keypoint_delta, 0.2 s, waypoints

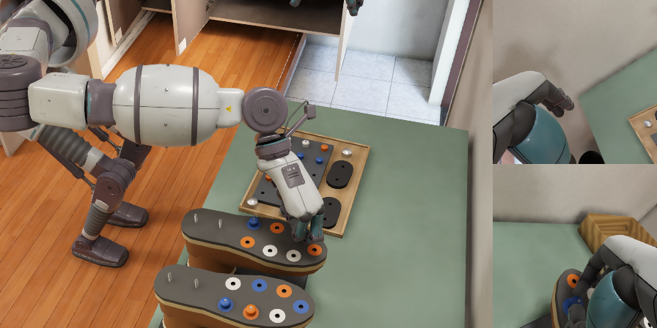R 98 876 736, 1 100 0, 42 0 -91, 3, tips 24 41 132, 27 73 135, 9 56 78. L 187 706 1304, 0 100 0, -97 0 26, 119, tips 22 14 152, 30 -130 154, 6 -130 154. Base. Camera 1052, 0 69 73, 100 0 0

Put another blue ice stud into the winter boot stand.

R500508500502499496498499504t501507497i501494497m500500500 L500500500 B500500500
